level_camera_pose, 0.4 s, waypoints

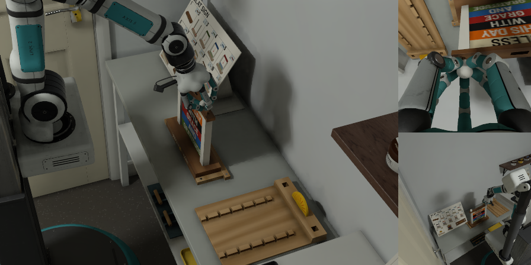R 57 1066 1254, 36 93 7, 60 -29 75, 19, tips 0 -18 145, 17 -5 146, 10 15 146, -11 14 146, -17 -5 146. Base. Camera 1360, 3 69 73, 100 -4 0
R514767563536593507560471575019t500500500i500500500m500500500r500500500l500500500 B500500500

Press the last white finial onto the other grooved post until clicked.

R514767563536593508560470575005t500523485i466510474m481472475r521472475l533512473
